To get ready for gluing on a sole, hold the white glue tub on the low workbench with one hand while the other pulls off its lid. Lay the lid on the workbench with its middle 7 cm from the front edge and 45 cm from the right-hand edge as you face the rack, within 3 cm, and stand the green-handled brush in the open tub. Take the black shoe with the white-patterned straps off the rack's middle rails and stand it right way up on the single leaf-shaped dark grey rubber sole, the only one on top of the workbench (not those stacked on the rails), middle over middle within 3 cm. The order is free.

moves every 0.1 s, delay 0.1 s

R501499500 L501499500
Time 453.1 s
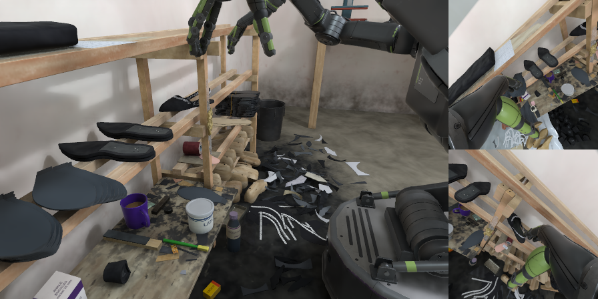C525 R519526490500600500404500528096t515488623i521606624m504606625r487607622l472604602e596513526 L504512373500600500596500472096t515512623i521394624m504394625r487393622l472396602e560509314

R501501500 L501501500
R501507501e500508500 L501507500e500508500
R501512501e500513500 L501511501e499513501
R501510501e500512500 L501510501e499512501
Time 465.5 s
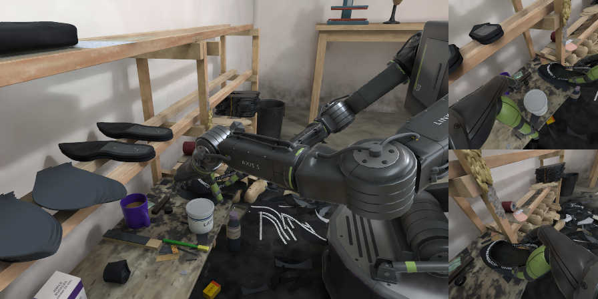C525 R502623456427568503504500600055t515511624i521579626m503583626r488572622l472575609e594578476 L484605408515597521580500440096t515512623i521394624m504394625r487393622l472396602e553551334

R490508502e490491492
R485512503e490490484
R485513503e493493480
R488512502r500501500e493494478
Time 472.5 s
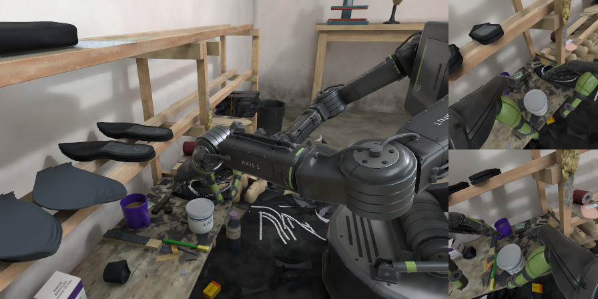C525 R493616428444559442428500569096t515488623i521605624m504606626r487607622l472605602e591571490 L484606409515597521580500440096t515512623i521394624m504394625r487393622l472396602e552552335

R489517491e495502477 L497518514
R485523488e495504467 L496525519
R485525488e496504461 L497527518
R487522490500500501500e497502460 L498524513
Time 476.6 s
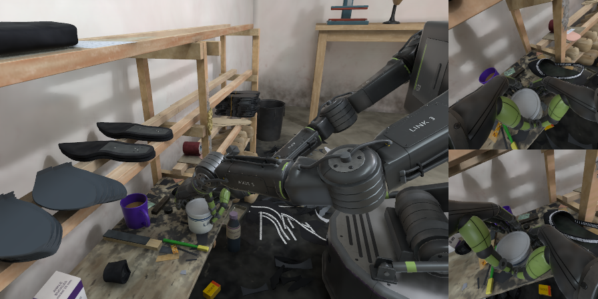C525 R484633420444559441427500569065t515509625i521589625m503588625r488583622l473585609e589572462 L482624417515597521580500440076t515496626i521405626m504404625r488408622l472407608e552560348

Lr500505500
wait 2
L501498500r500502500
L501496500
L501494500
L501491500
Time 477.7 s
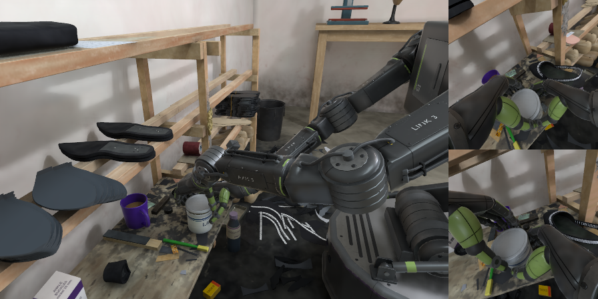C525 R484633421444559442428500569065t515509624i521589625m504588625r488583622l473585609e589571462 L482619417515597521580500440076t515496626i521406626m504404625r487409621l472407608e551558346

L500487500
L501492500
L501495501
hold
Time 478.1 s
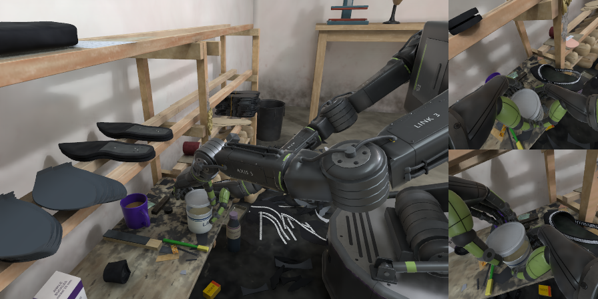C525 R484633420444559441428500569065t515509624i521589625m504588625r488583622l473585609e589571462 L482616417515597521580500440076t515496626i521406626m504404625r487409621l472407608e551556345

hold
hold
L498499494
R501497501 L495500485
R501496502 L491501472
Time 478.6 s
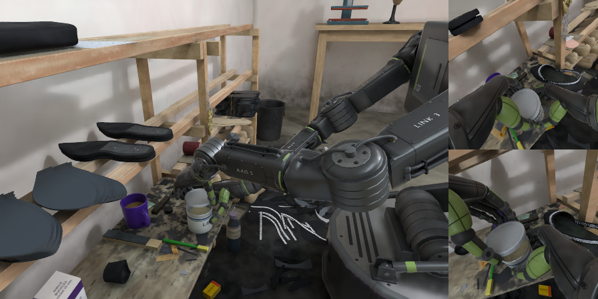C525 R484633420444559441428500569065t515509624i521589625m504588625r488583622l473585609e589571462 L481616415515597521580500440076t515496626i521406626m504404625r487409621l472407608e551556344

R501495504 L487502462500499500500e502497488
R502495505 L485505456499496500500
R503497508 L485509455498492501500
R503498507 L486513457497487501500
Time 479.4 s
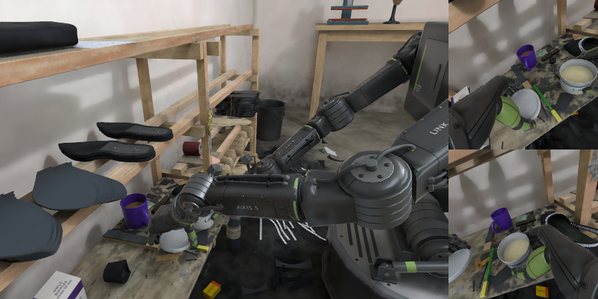C525 R485633424444559441428500569065t514509624i521589625m504588625r488583622l473585609e589573468 L469626380508598518594499465076t515496626i521406626m504404625r487409621l472407608e555558335

R501499500t500499500i500501500m500501500r500501500l500501500 L489517465496484501500
Rt500497500i500503500m500503500r500504500l500502500 L491516474497487501500t502472498i499517501r501502500
Rt500496500i500505500m500505500r500506500l500506500 L494515483498492501500
Rt501482499i500512500m501516500r500517500l500513496 L497513491498496501500
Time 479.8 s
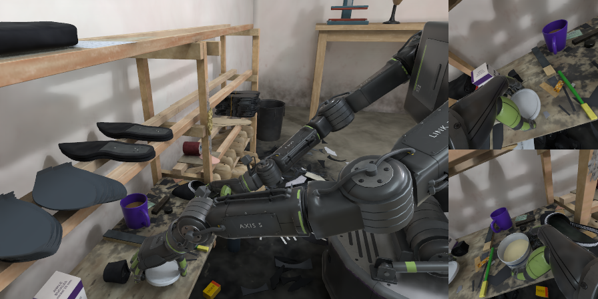C525 R485633424444559441428500569070t514506624i521592625m503590625r488586622l473587609e589573468 L464634366503599515599499486076t515496626i521406626m504404625r487409621l472407608e555560338

Rr500518500l500513495 L499510497
Ri500503500m500508500l499510495 L500507500
Ri500501499m500501500 L501504501
hold
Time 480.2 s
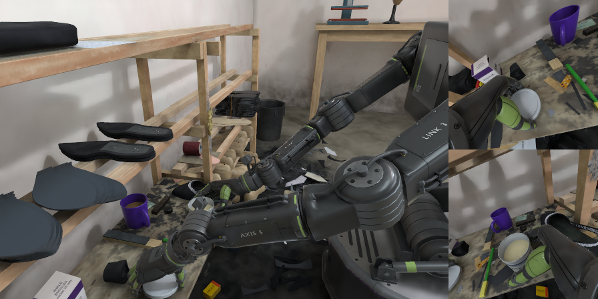C525 R485633424444559441428500569096t515489623i521602625m504605625r487604622l472601604e589573468 L463639365502599514599500488076t515496626i521406626m504404625r488409621l472407608e555562341

Rt500501500i500502499l500500501
Ri500501500
Rl500501500
Rl500501499
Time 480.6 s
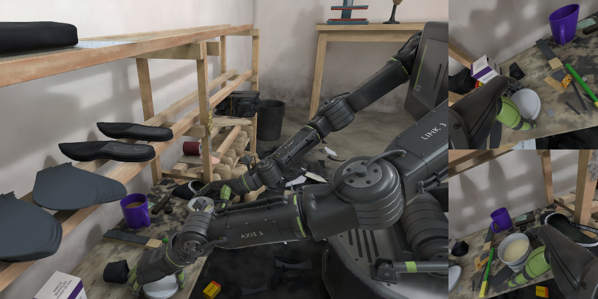C525 R485633424444559441428500569096t515490623i521604624m504604625r487605622l472601604e589573468 L463639365501599514599500488076t515496626i521406626m504404625r488409621l472407608e555562341

hold
hold
R501499500l500499501
hold
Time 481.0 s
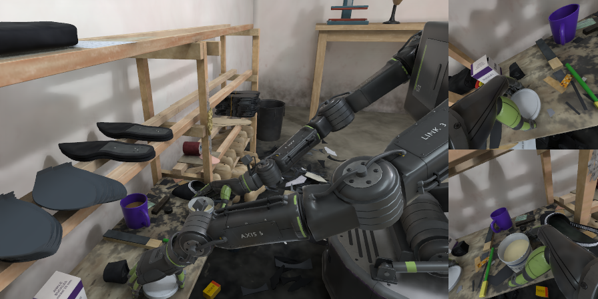C525 R485633424444559441428500569096t515490623i521604624m504604625r487605622l472603603e589573468 L463639365501599514599500488076t515496626i521406626m504404625r488409621l472407608e555562341

Rl500500501
Rl500501500
hold
hold
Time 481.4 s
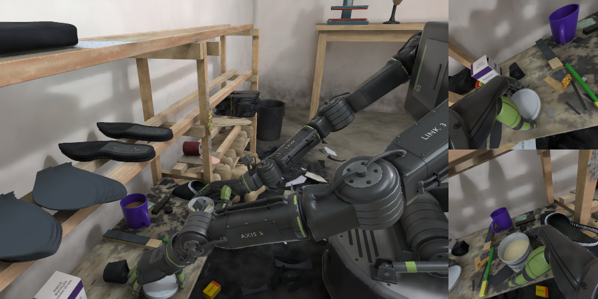C525 R485633424444559441428500569096t515490623i521604624m504604625r487605622l472603603e589573468 L463639365501599514599500488076t515496626i521406626m504404625r488409621l472407608e555562341

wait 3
Lt500486500i499509501m500505501r500501500
Lt500501500i500501500m500501500r500501500
Lt500502500i500498500m500498500r500498500l500498499
Lt500503501i500496501m500495500r500495500l500497499
Lt500505500m500492500r500490500l500492497
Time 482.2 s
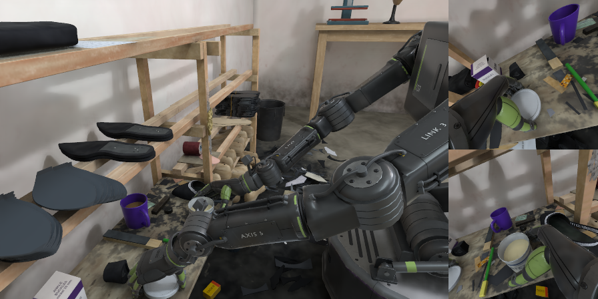C525 R485633424444559441428500569096t515490623i521604624m504604625r487605622l472603603e589573468 L463639365501599514599500488081t515500625i521404626m504404625r488408621l472406607e555562341

Lt500508499i500496499m500492500r500491500l500491496
Li500497499m500493500r500493500l500494497
Ll500498499
R501497501 L500497501t500502499
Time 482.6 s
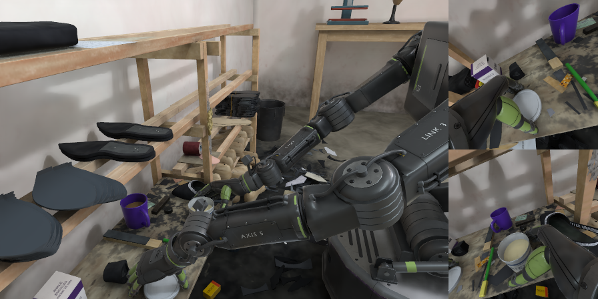C525 R485633424444559441428500569096t515490623i521604624m504604625r487605622l472603603e589573468 L463639365501599514599500488094t515507625i521401626m504395625r487397622l472397603e555562341

R503494502 L500492501
R507486505 L501487501500502500500t500501500m500501500l500501500e499492491
R512477509 L501482502499504501500m500503500
R518471512 L502481505498508502500
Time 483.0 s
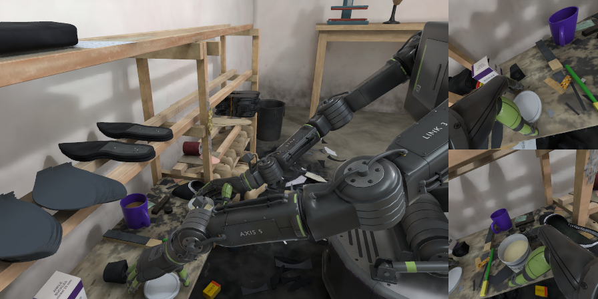C525 R487629425444559442428500569096t515490623i521604624m504604625r487605622l472603603e590574478 L463636365502599513599500486096t515509624i521400626m504395625r487397622l472398603e554559338

R524467515 L503485507497513502500i500497499
R529466518 L502489508497516502500
R534469520 L502491509497517502500
R537473522e519494544 L503492510496517503500
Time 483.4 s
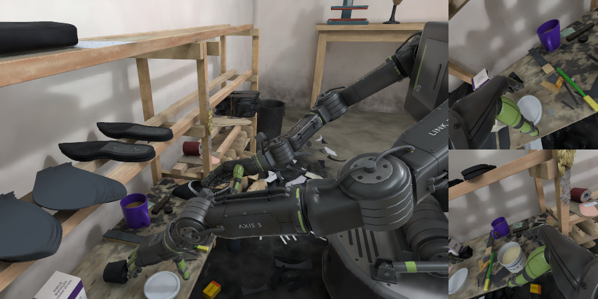C525 R498616432444559442428500569096t515490623i521604624m504604625r487605622l472603603e596573499 L464631368501600509594502467095t515509624i521400626m504397625r487397622l472398603e554558337

R538476523e520492542 L503492510496517503500
R538478523e522492538 L503492510496517503500
R536480522 L503492509496517503500
R529483518 L503493509496518502500
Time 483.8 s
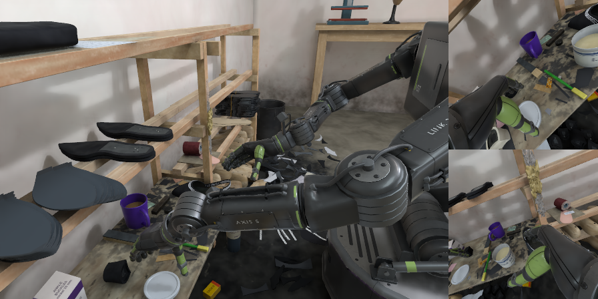C525 R514606442444559442428500569096t515490623i521604624m504604625r487605622l472603603e606569515 L465628372498600502582503443095t515509624i521400626m504397625r487397622l472398603e553557338

R520489512 L503493509496518502500
R511494506 L503493509496517503500
R504497502 L502493508496516503500
L502494507497513502500
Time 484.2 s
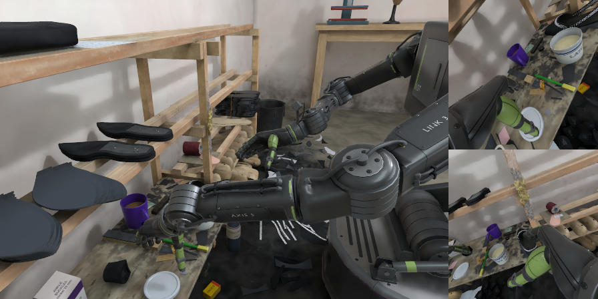C525 R522602447444559442428500569096t515490623i521604624m504604625r487605622l472603603e610568520 L466625375495600497564501424095t515509624i521400626m504397625r487397622l472398603e552557342

L502495505498509501500
L502497502
L501498501499501500500
hold
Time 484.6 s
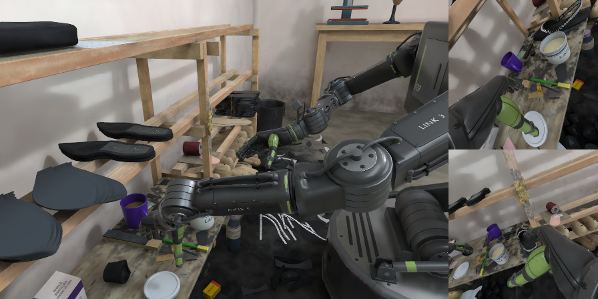C525 R522602447444558441428500569096t515490623i521604624m504604625r487605622l472603603e610568520 L466624377493600495555500417095t515509624i521400626m504397625r487397622l472398603e551556344

R501499501
hold
hold
Lm500502500l500499500
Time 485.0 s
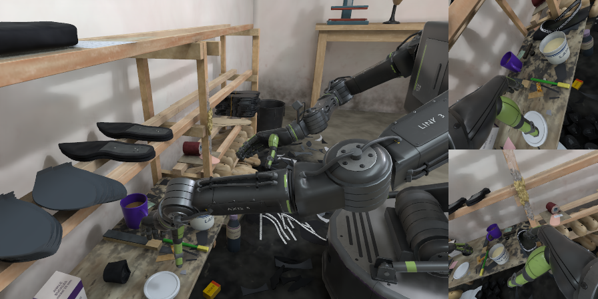C525 R522602447444558441428500569096t515490623i521604624m504604625r487605622l472603603e610568520 L466624377493600495555500417095t515509624i521400626m504397625r487397622l472398603e551556344

Lt500501500i498497499m500515499r500508501l500500501
Lt500502499i496496498m500545484r500536495l502518506
Lt500503499i495495498m501551465r501556473l506550499
Lm503537455r503549449l507560471
Lm502514468r500524457l503538451
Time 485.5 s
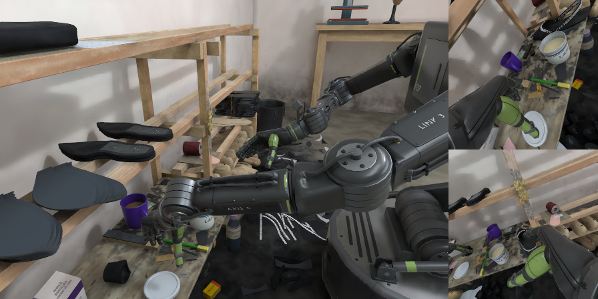C525 R522602447444558441428500569096t515490623i521604624m504604625r487605622l472603603e610568520 L466624377493600495555500417073t515511623i517397625m505449598r490448604l477438608e551556344

Lr501505475l500511462
Lm500501495r501500495l500499486
Lr501500498l500499495
Lr500500498
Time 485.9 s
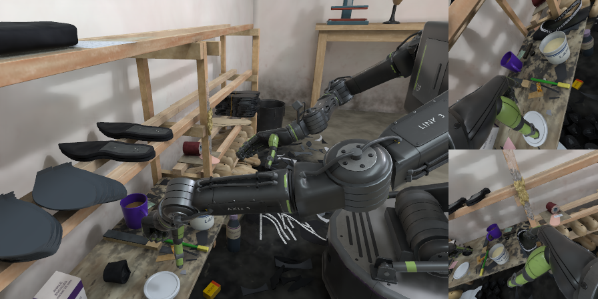C525 R522602447444558441428500569096t515490623i521604624m504604625r487605622l472603603e610568520 L466624377493600495555500417071t515512623i516394624m506456575r490460569l478462563e551556344

Lr500499497l501500497
Ll501500499
hold
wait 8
L501499502500502502500t500485501i499511501
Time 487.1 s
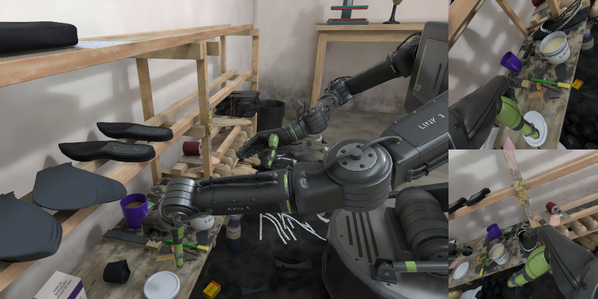C525 R522602447444558441428500569096t515490623i521604624m504604625r487605622l472603603e610568520 L466624377493600495555500417071t515512623i516394624m506457574r490460566l479461560e551556344

L502501503499504504500t500484500
L504503505498507507500t500487497i500513499
L506506508498510510500t500491492i500513489
L506507510497512512500t501488485i501515483
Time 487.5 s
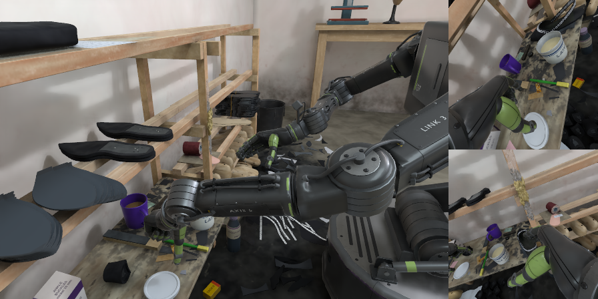C525 R522602447444558441428500569096t515490623i521604624m504604625r487605622l472603603e610568520 L467625379485599494548502412046t515495622i515410624m506457574r490459566l479461560e553559340

L506507510497513513500t501489486i501511486
L506507510497513513500t501489491i501509493
L506508510497513513500t500496496i501502498
L506508510497513513500t500491497i501507497m500500498r500500498l500500498e507508496
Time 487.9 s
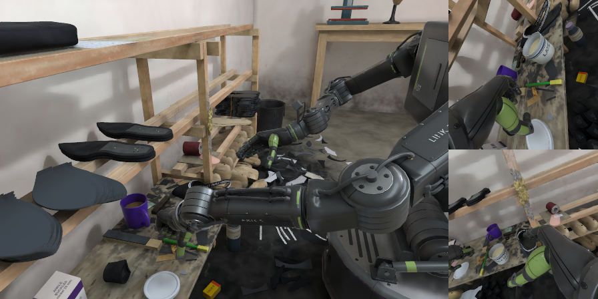C525 R522602447444558441428500569096t515490623i521604624m504604625r487605622l472603603e610568520 L468629383465593494530505405024t517480607i516426608m506457574r490459566l479461560e557563337

L506508509497513513500t500497500i500504500m500499500r500501500l501500500
L506508509497513513500i500503501m500500501l500500501
L506508509497513513500r500500501l500500501
L505507509497512512500t500498499i500504499m500501500r500499499
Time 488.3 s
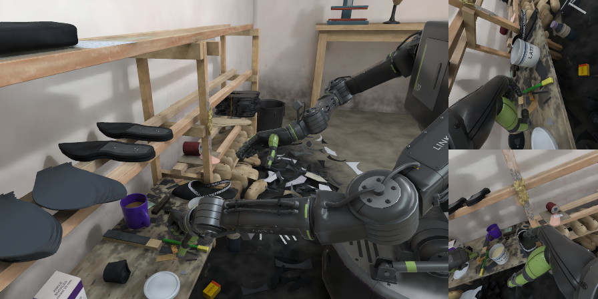C525 R522602447444558441428500569096t515490623i521604624m504604625r487605622l472603603e610568520 L470633387447585499509504400018t517476607i517430607m506456574r490460566l479461560e560568337

L504506508497511511500t501492497i502509497m500500497r500500497l500500497
L504505506498508508500t501500500i500499500m500499500r499500500l501500500
L503503504499505505500t500502501m500500501r500500501l500500501
Li499495502
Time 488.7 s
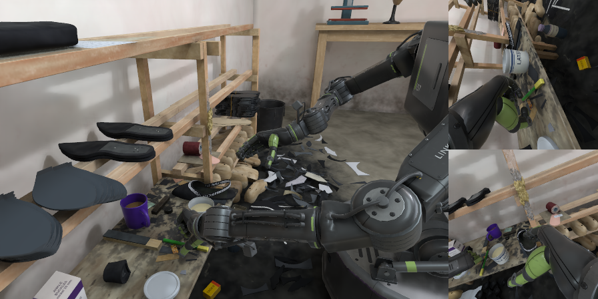C525 R522602447444558441428500569096t515490623i521604624m504604625r487605622l472603603e610568520 L471636391436576504494501400013t517473605i518434607m506456573r490460565l479461559e563572338

L501499501499501501500
hold
L500498500
hold
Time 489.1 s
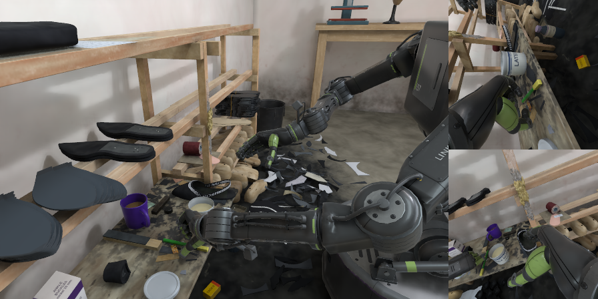C525 R522602447444558441428500569096t515490623i521604624m504604625r487605622l472603603e610568520 L471636391434575505493500400017t517475606i517430608m506457574r490460566l478461560e563572338

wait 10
L500500503t500499500i500501500
L500502506500501499500t501495499i501505498m500500498r500500499l501500499
L499505510500503498500t500498499i500502499m500499500r499500500l501500500
L497507513500503498500t501492497i501507497m500500498r500500498l500500498
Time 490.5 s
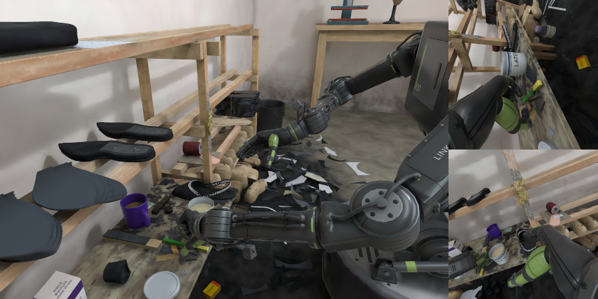C525 R522602447444558441428500569096t515490623i521604624m504604625r487605622l472603603e610568520 L471637393436576506491500400013t517473606i518433607m506457573r490460566l479461559e562572342

L497509513500502499500t499500500i500501500m500500501r500500501l500500501
L497509509500502499500t500494499i501507498m500500499r500500499l500500499
L498508505t500502501i500500501m500500501r500500501l500500501
L499507503t501495499i501506499m500500499r500500498l500500499
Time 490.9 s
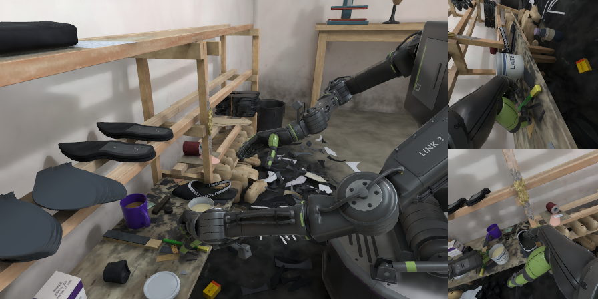C525 R522602447444558441428500569096t515490623i521604624m504604625r487605622l472603603e610568520 L470641398437578508488501401006t517468605i518438605m506457573r490460565l479461559e559572351

L500505501t500503501i499497502m500500502r500500501l500500501
L500503500t500503502
hold
R500499500 Lt501504503
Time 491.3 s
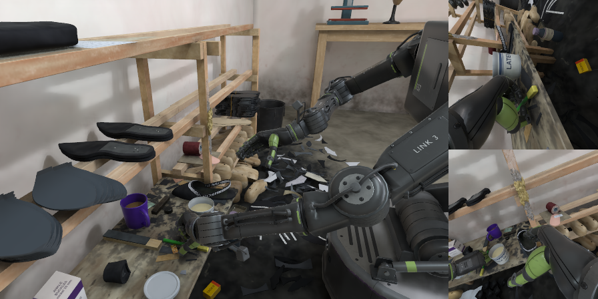C525 R522602447444558441428500569096t515490623i521604624m504604625r487605622l472603603e610568520 L469643398437578508488501401007t517468604i518437607m506457574r490460566l478461560e559572353

Lt501504503
Lt502504503i500498501
Lt502504503
Lt502504504
hold
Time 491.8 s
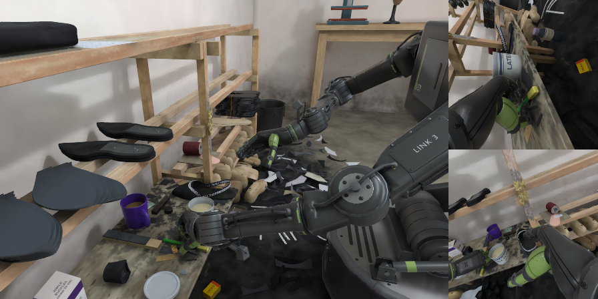C525 R522602447444558441428500569096t515490623i521604624m504604625r487605622l472603603e610568520 L469643398437578508488500401009t517470605i518435608m506457575r490460566l478461560e559572353

Lt501504504i499499501
Lt501505504i499500500
Li500501500
Lt501500503i501505499
Lt501497502i501505500
Lt500497501i500505500
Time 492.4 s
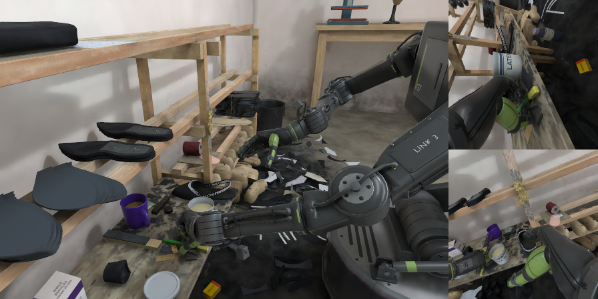C525 R522602447444558441428500569096t515490623i521604624m504604625r487605622l472603603e610568520 L469643398437578508488500401006t517468605i518438608m506457575r490460566l478461560e559572353

Li500505500
Lt501499501i501505500
Lt501498501i501505500
Lt501497500i501505500
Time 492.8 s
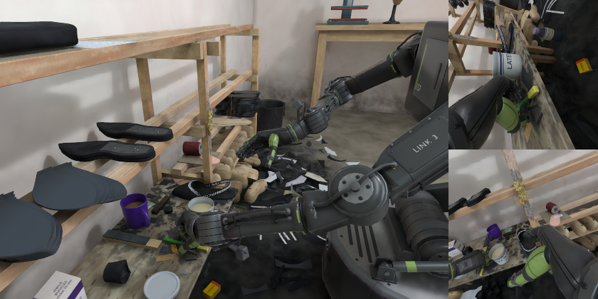C525 R522602447444558441428500569096t515490623i521604624m504604625r487605622l472603603e610568520 L469643398437577508488500401001t517466606i519443608m506457575r490460566l478461560e558572354

Lt501499500i500502500
Li500502499m500500499r500500499l501500499
Lt501497498i500503498m500500497r500500497l501500497
hold
